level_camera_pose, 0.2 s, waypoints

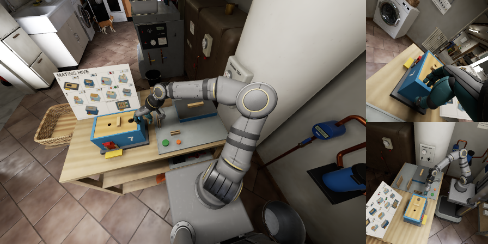R -189 509 360, -5 100 0, -100 -5 -6, 37, tips 13 14 104, 18 64 105, 3 64 106. Base. Camera 694, 0 82 58, 100 0 0
R453627340495600500400495494037t500500500i500500500m500500500 B500500500

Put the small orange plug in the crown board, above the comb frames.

R478641335498600500400498504038t500499500 B500501500
